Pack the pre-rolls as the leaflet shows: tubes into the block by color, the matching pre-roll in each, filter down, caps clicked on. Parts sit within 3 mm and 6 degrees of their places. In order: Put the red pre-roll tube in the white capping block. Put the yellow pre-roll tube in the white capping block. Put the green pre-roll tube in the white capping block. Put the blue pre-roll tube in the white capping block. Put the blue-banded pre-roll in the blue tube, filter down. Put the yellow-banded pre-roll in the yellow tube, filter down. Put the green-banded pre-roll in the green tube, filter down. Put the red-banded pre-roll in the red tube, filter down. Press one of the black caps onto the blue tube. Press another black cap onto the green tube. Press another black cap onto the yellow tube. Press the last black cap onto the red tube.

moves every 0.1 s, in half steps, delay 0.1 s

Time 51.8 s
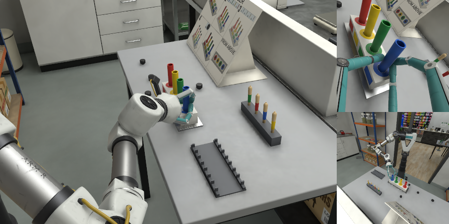C533 R508649487541544580589500455013t500474701i506503700m495503701e470617340

Rt500494500i498501500m497503499
Rt500494500i499500500m500501500
Rt500495499m501499500
Rt500496499i501499500m502498500
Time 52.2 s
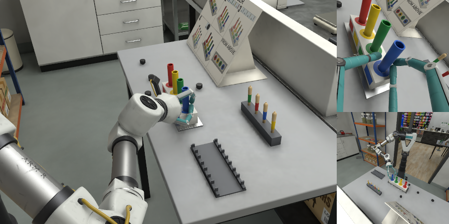C533 R508649487541544580589500455020t500466701i505504700m492505700e470617340

Rt500498499
hold
hold
R492486484
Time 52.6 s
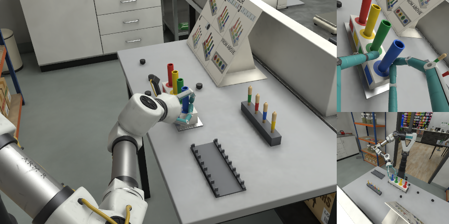C533 R508649487541544580589500455022t500462700i506503700m494504700e470617340

R490474466498502501500
R497454443494508502500
R512440429488518503500
R543438430484528505500e524434471
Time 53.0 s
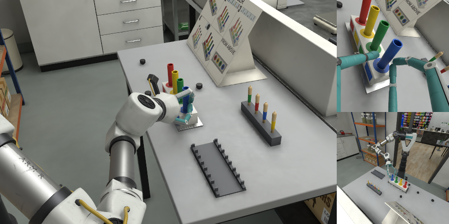C533 R508646483541545579589500454022t500462700i506503700m494503700e470614336

R574446441480534510500
R603458457479538511500
R619468468478540514500
R627476477481540514500
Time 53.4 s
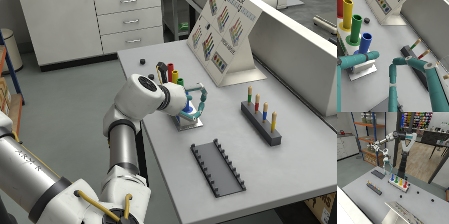C533 R518638472551554567580499440022t500462700i506503700m494503700e474605334

R631484483483538518500e542482563
R633490490486538518500
R631494493486536518500
R614500497489530516500
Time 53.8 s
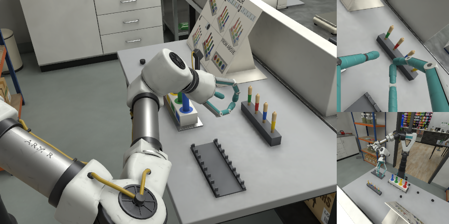C533 R540636468558564550566499425022t500462700i506503700m494503700e481603344

R592504499492524514500
R557504500
R528502499498508504500
hold
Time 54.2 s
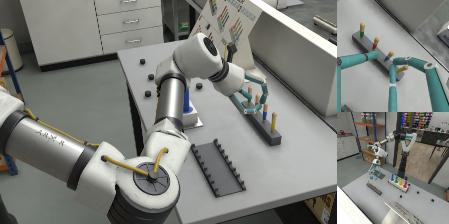C533 R556638467559572538554500416022t500462700i506503700m494503700e485603355

hold
hold
hold
R507510507
R518524514
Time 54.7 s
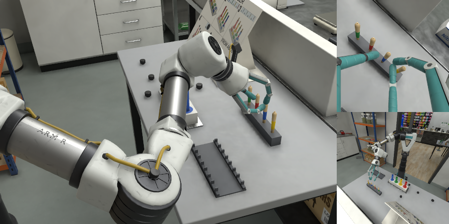C533 R558638467559572537553500415022t500462700i506503700m494503700e485603356

R524534520e501510521
R523532521e502508522
R514522519
R506514517
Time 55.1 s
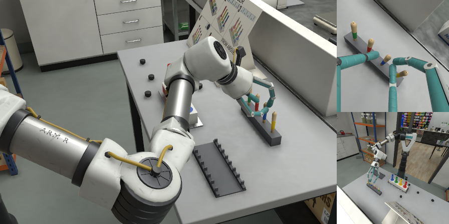C533 R561643469559572537553500415022t500462700i506503700m494503700e486604359

hold
hold
hold
hold
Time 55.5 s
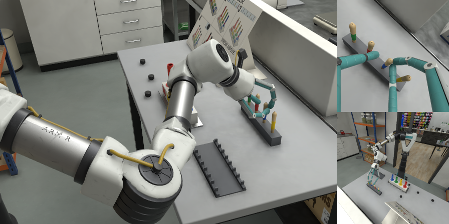C533 R563645471559572537553500415022t500462700i506503700m494503700e486605361

Rt500506500
Rt500505501
Rt500505501
Rt500505501
Rt500506500
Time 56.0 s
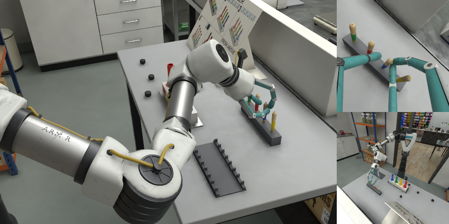C533 R563645471559572537553500415018t500467700i506503700m494503700e486605361

Rt500507500
Rt500507499
Rt500507499
Rt500507499
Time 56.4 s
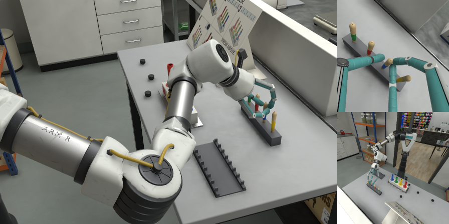C533 R563645471559572537553500415013t500476700i506503700m494503700e486605361

Rt500506500
Rt500506500
Rt500506500i499500500m501499500
Rt500507498i499500499
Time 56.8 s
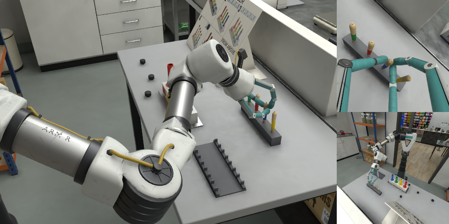C533 R563645471559572537553500415009t500482700i506503700m494504700e486605361

Ri498499499m502497499
R497494502i498497498m503495498
R497476502t500504499i498495498m504494497
R496450500i498494498m504492497
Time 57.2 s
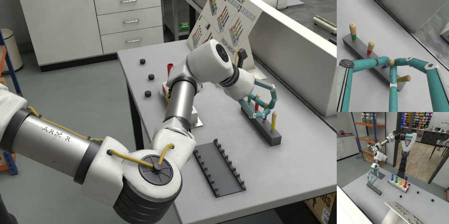C533 R563645471559572537553500415007t500485700i506505700m494505700e486605361

R494418502
R487396501500498500500e517460501
R457394511500494500500e516460499
R426400521500490500500e513466499
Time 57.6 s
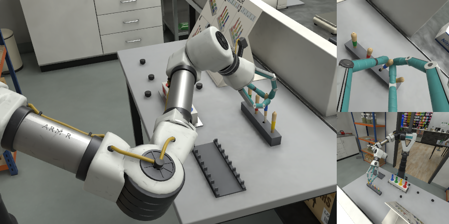C533 R562635471559572537553500415007t500484700i506502699m494503699e487602361

R398418529500488500500e508482502
R383432531500486500500e507486503
R375442534498486501500
R371448536498486501500
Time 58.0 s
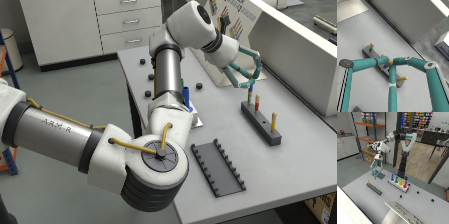C533 R549621475557572541558500419007t500484700i506502699m494503699e489598362

R367454536498486501500
R367460536500486500500
R367466536500486500500e504502533
R371474536500486500500e505502537
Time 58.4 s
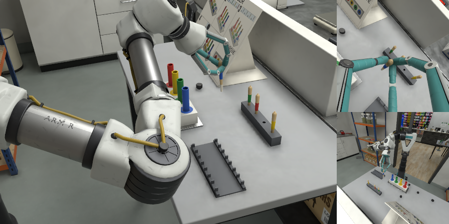C533 R529614481553572545564500423007t500484700i506502699m494503699e490598366

R385486532498488501500
R406498526498490501500
R439500515
hold
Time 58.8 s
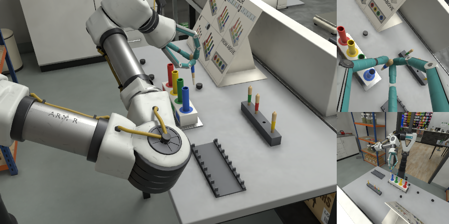C533 R510611487550572548569500428007t500484700i506502699m494503699e490599373

R485498502
R494498502
hold
hold
